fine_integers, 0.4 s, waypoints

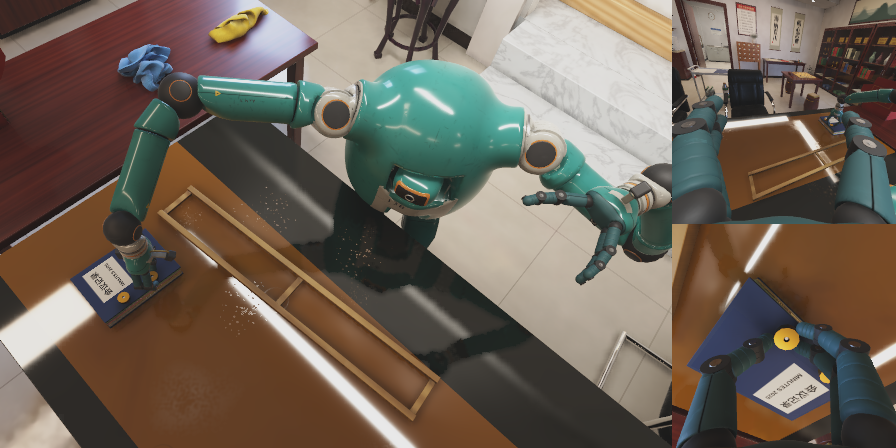R 396 -617 820, -1 -1 -100, 98 18 -1, 22, tips 0 -19 145, 12 21 147, -12 18 146. L 390 172 1281, 58 -81 -7, -81 -58 6, 126, tips 0 75 145, 12 -74 147, -12 -74 147. Base. Camera 808 -193 1904, -51 1 -86, -14 99 9
39649,-61723,81988,20153,24081,-166,2202,0,-1920,14491,1151,2135,14679,-1152,1849,14649,38978,17240,128132,17202,-8289,15606,12610,0,7514,14544,1152,-7409,14652,-1152,-7409,14652,0,0,0

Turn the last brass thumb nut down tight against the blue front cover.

39867,-61730,81973,9362,30020,-156,2721,0,-2163,14500,1151,2317,14667,-1152,2156,14663,38964,17249,128135,17201,-8288,15606,12610,0,7516,14544,1151,-7410,14652,-1152,-7410,14652,4,12,0
